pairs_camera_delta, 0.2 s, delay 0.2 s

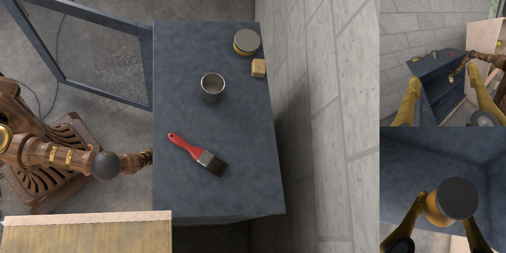R -18 170 1386, 59 25 76, 3 94 -34, 65. L -511 -474 949, 80 60 -3, -55 71 -44, 100. Camera 1492, 7 -34 -94

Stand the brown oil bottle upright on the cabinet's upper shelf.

R: position x=-1 y=+2 z=+6 grip=-5 | L: position x=+0 y=+0 z=+0 rotation rx=+0.0 ry=+0.0 rz=+0.0
